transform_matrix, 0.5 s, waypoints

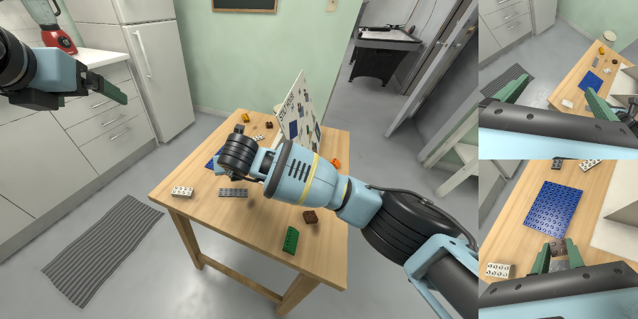R 628 64 73, 59 13 -80, 24 -97 1, 30. L 531 325 335, 73 11 -67, 15 -99 0, 110. Base. Camera 227 7 478, 74 7 -67, 9 -100 0
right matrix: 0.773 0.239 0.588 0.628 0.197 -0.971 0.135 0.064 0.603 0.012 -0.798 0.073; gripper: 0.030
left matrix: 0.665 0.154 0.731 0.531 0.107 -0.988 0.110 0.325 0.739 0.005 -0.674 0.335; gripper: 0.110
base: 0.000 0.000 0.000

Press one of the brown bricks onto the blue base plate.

right matrix: 0.770 0.237 0.592 0.628 0.193 -0.972 0.137 0.065 0.608 0.008 -0.794 0.074; gripper: 0.021
left matrix: 0.665 0.153 0.731 0.531 0.108 -0.988 0.110 0.326 0.739 0.006 -0.674 0.336
base: 0.015 0.078 -0.112
